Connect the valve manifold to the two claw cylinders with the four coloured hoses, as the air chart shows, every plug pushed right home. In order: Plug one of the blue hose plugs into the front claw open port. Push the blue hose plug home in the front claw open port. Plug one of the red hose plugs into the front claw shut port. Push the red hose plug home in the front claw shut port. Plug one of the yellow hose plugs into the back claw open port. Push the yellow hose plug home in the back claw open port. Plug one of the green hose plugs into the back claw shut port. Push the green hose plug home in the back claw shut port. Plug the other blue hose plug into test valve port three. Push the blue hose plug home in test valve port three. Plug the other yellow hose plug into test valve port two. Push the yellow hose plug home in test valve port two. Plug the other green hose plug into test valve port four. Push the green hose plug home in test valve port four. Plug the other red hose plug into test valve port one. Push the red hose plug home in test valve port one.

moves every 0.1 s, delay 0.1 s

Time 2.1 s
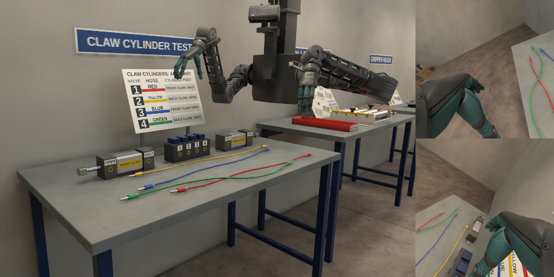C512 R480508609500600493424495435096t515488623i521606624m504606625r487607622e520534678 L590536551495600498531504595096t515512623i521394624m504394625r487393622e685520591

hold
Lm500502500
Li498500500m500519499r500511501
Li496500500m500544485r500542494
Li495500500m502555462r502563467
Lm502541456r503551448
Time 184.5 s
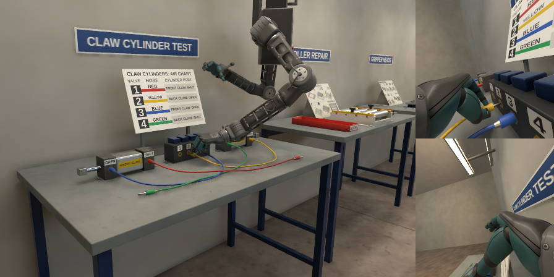C512 R510506688511542410429440464096t515488623i521606624m504606625r487607622e595536777 L486593594438578508568548556002t513466624i516444625m507455563r490457555e600511589

L496500503t510479493i503517493
L497499504t507477491i504520491
L497499505t505475490i505524489
Lt505472487i505527486r500501500
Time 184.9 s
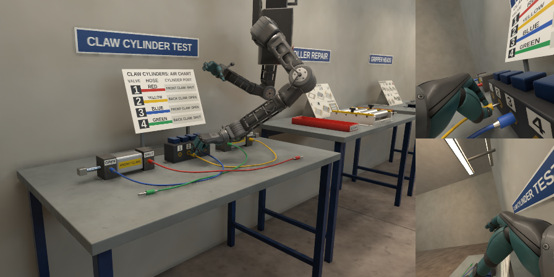C512 R510506688511542410429440464096t515488623i521606624m504606625r487607622e595536777 L486593595439579507568548556000t518465624i516444625m507455562r490456555e600511590

L496499504t505470485i506529484
hold
Lt500474488i505526486m500500501
Lt500473487i505527485
hold
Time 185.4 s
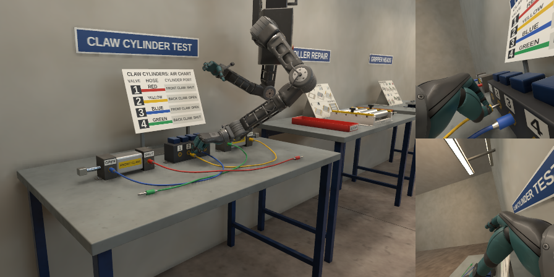C512 R510506688511542410429440464096t515488623i521606624m504606625r487607622e595536777 L486593595439579507568548556000t518461623i517448624m507455563r490457555e600511590

hold
L498502500
L499502498
L500502498t499482492i503517491m500500502r500501503
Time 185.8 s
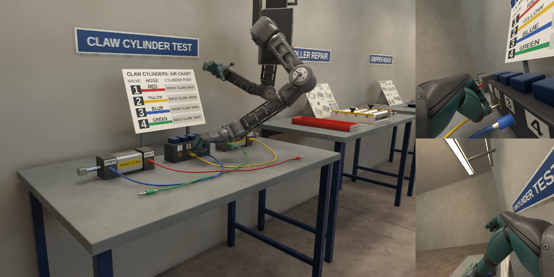C512 R510506688511542410429440464096t515488623i521606624m504606625r487607622e595536777 L486593595438578508568548556000t519461623i517448624m507455563r490457555e600511590

Lt498499499i500499499m500501504r500501505
Lt497512501i498485501m500503508r500504507
Lt496514502i497482502m499501508r500502507
Lt496515502i498483502r500501506
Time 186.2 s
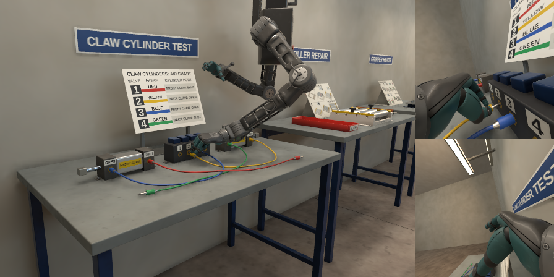C512 R510506688511542410429440464096t515488623i521606624m504606625r487607622e595536777 L486593595438578508568548556002t518466623i516441624m507457569r490460562e600511590

Li499494501m500499503
Lt500501500i500500499m500500502
L501500499i500502500
L507496493
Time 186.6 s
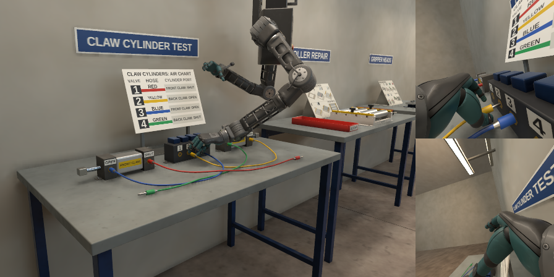C512 R510506688511542410429440464096t515488623i521606624m504606625r487607622e595536777 L486593594438578508568548556018t515476624i515431625m506457574r490460566e600511590

L513492486t500499500
L516490482
L515490484
L509494491
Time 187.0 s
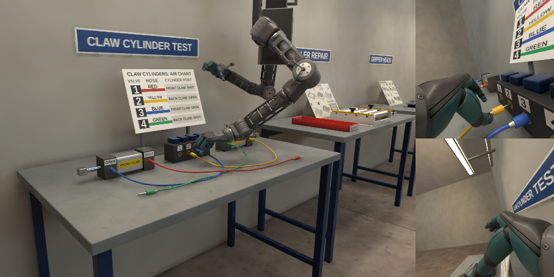C512 R510506688511542410429440464096t515488623i521606624m504606625r487607622e595536777 L492589588438578508568548556016t515475624i515431626m506457574r490460566e604504586

L503498497
hold
hold
hold
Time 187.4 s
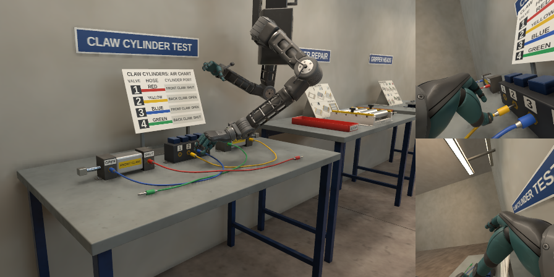C512 R510506688511542410429440464096t515488623i521606624m504606625r487607622e595536777 L492589587438578508568548556016t515475624i515431626m506457574r490460566e604503585

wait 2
L495505504505501503500
L491510508509502507500
L489512510511503510500
L490511510510503509500
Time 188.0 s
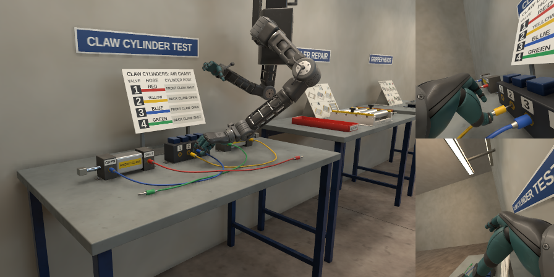C512 R510506688511542410429440464096t515488623i521606624m504606625r487607622e595536777 L490591589435575514566547558016t515475624i515431626m506457574r490460566e601505585

L493511508507501506500
L495510505503500502500
L498507503
hold
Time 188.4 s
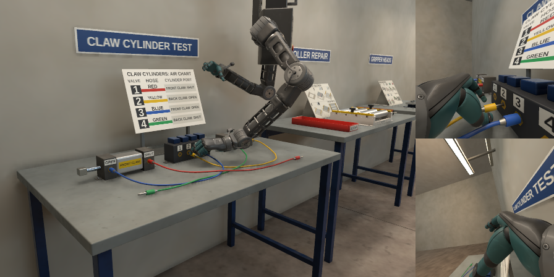C512 R510506688511542410429440464096t515488623i521606624m504606625r487607622e595536777 L487595593428566522563547562016t515475624i515431626m506457574r490460566e594509585

hold
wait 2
Lt500495500i500506500
hold
Lt500495500i500506500
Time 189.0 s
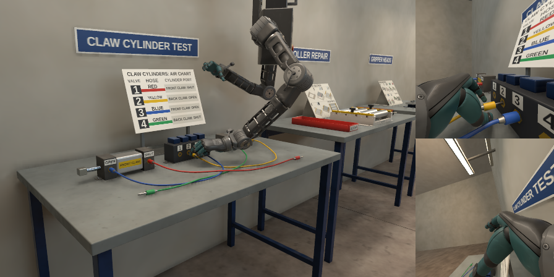C512 R510506688511542410429440464096t515488623i521606624m504606625r487607622e595536777 L487596593429567523563547562014t515474624i515432626m506457574r490460566e594509585

Lt500496500i501507500
Lt500496500i501506500
Lt500496500i501507500
Lt500496499i501507498
